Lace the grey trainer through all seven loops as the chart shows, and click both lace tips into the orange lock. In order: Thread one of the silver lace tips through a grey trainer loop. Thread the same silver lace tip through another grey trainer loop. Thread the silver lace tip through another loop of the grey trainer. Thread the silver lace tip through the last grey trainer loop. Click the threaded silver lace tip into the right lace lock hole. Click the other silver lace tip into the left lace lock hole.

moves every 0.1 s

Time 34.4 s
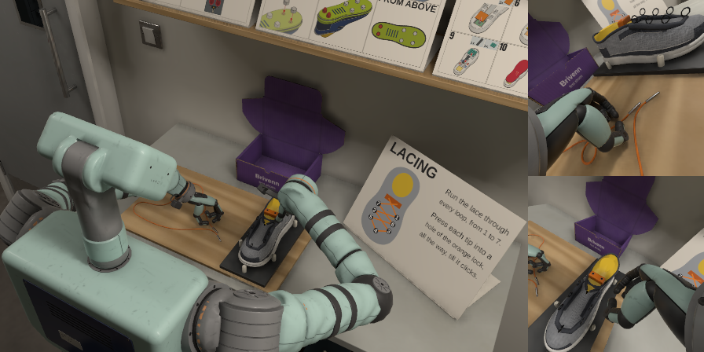C540 R511747493460592504547517587004t515528591i515551592m506537563e552713405 L461785523513595472409500459001t515470590i515451592m506463562e377723485

Li501505500
Lt500497500i501505500
Li500505500
Lt499497500i500505499
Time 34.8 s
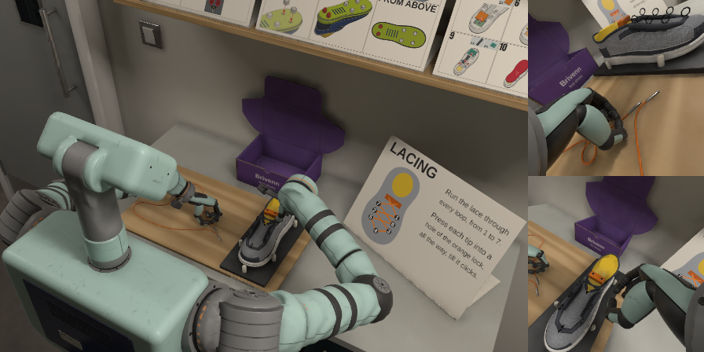C540 R511747493460592504547517587004t515528591i515551592m506537563e552713405 L460785523513595472409500459000t515468590i516455592m506463562e377723485

Lt499497500i500505499
Li501504499
Lt500496500i501504498
Li501504498
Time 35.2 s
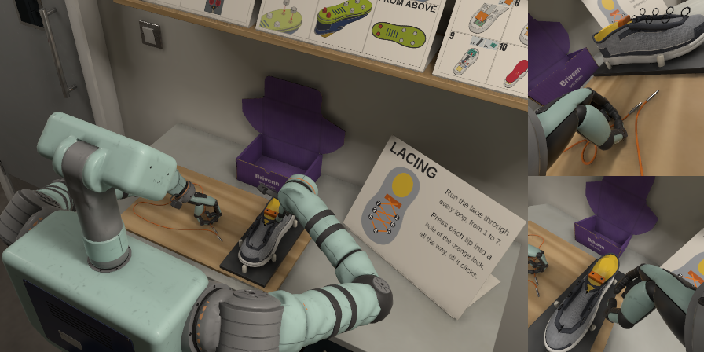C540 R511747493460592504547517587004t515528591i515551592m506537563e552713405 L460785523513595472409500459000t516468590i516457592m506463562e377723486

Lt500495498i501505497m500500499
Lt501490494i502511493m500500497
Lt501485491i503515489
L500501498m500500497
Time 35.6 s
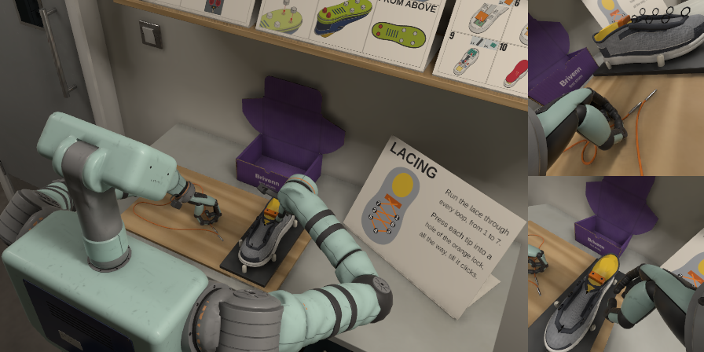C540 R511747493460592504547517587004t515528591i515551592m506537563e552713405 L460785523513595472409500459000t515467590i516458592m506463560e377723485

L501497498500497500500m500500497
L502492497500494500500
L504486496500491500500t501486492i503513490m500500497
R500498498 L505482496500489500500t501488493i503512491
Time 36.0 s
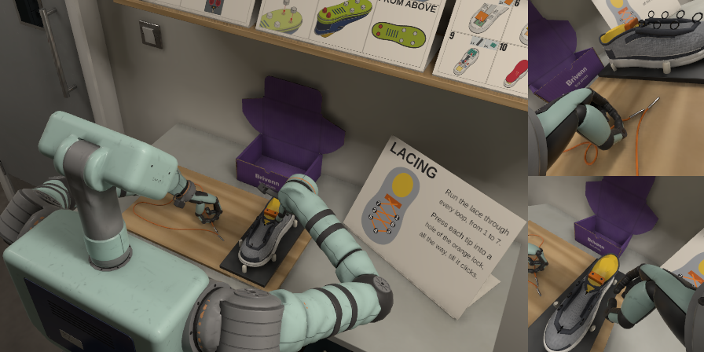C540 R511747494460592504547517586004t515528591i515551592m506537563e552713405 L462781523515595473414500449000t515467591i516458592m506463556e375722486

L506482497500487500500t501487492i503513490m500500498
L507484498500486500500t502485491i504514489m500500498
L508487499500486500500t502484490i504515488m500500498
L508489499500486500500
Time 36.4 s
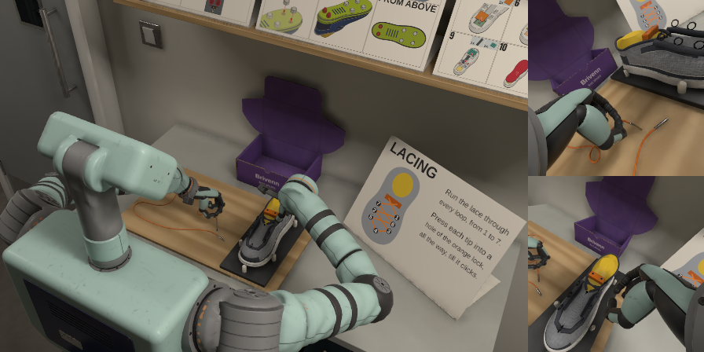C540 R511747493460592504547517586004t515528591i515551592m506537563e552713405 L465776522520595477425500434000t515467591i516458592m506463554e373719487

L508491499500486500500t501486491i503513489m500499498
L507493499500486500500t501488492i503512491
L507496500500486500500t501492495i502508494
L506500501501485499500t501492496i502508495
